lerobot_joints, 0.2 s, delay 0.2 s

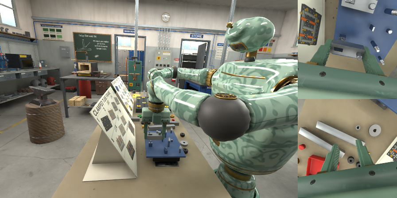R joints 100 57 -92 116 -109 103 71, 411 -222 976, -16 17 -97, 71 70 0, 36. L joints 95 20 -88 97 122 -111 23, 470 49 956, 0 1 -100, -100 1 0, 62. Torso joints 303. Base. Camera 547 562 1264, -9 -96 -27, -100 8 5
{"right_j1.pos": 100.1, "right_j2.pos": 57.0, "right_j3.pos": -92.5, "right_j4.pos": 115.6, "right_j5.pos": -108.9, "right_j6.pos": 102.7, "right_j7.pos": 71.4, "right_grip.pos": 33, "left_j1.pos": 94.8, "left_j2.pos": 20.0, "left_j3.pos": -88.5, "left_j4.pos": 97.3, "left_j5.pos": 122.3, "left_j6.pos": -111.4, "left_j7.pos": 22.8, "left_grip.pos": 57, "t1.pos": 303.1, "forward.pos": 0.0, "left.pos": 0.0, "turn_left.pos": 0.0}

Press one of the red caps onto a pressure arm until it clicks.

{"right_j1.pos": 94.2, "right_j2.pos": 61.2, "right_j3.pos": -86.6, "right_j4.pos": 111.3, "right_j5.pos": -114.3, "right_j6.pos": 96.9, "right_j7.pos": 112.0, "right_grip.pos": 33, "left_j1.pos": 94.8, "left_j2.pos": 19.9, "left_j3.pos": -88.6, "left_j4.pos": 97.3, "left_j5.pos": 122.3, "left_j6.pos": -111.3, "left_j7.pos": 23.0, "left_grip.pos": 48, "t1.pos": 303.1, "forward.pos": 0.0, "left.pos": -0.1, "turn_left.pos": 0.0}
